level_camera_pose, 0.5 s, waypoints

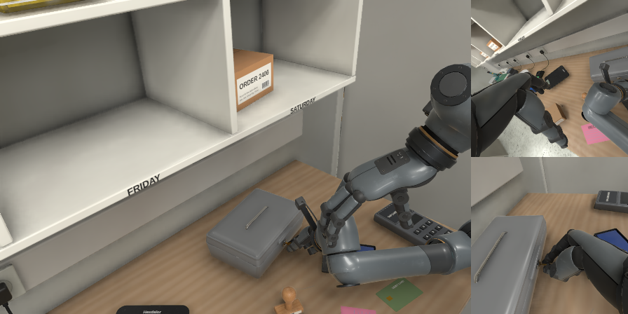R 103 679 693, -64 73 26, 63 29 72, 0, tips 15 39 123, 24 50 125, 6 44 64, -13 42 57. L 175 394 444, 0 100 0, 100 0 0, 96, tips 17 13 122, 29 -106 123, 6 -107 125, -18 -107 121. Camera 708, -3 51 86, 100 6 0
R526670423436573526563529572000t500500500i500500500m500500500r500500500 L544599361500600500600500500096t500500500i500500500m500500500r500500500

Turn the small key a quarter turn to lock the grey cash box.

R526669424429571505561558554000t506527488i497469481r500499500 L544598361500600500600500500096
